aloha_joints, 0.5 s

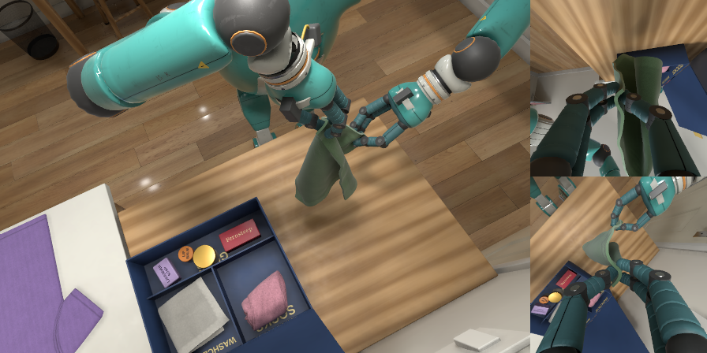R joints 141 63 -67 84 123 -98 11, 487 -77 413, 9 35 -93, 58 74 34, 0, tips 0 -9 147, 12 5 147, -12 6 148. L joints 132 79 -95 115 -35 41 34, 455 27 244, -2 -77 -63, 99 -10 9, 0, tips 0 7 147, 12 -6 147, -12 -6 148. Torso joints 384. Base. Camera 719 -216 852, -39 5 -92, 34 94 -9
[2.309, 1.372, -1.661, 2.011, -0.608, 0.718, 0.591, 0.00, 0.000, 0.007, 0.147, 0.012, -0.006, 0.147, -0.012, -0.006, 0.148, 2.461, 1.093, -1.162, 1.468, 2.144, -1.703, 0.189, 0.00, 0.000, -0.009, 0.147, 0.012, 0.005, 0.147, -0.012, 0.006, 0.148, 0.384, 0.000, 0.000, 0.000]

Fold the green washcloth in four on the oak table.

[2.448, 1.418, -1.724, 2.050, -0.754, 0.787, 0.738, 0.00, 0.000, -0.008, 0.139, 0.012, 0.004, 0.142, -0.012, 0.005, 0.142, 2.497, 1.148, -1.221, 1.594, 2.119, -1.631, 0.392, 0.00, 0.000, 0.005, 0.140, 0.012, -0.003, 0.143, -0.012, -0.006, 0.143, 0.383, 0.000, 0.000, 0.000]
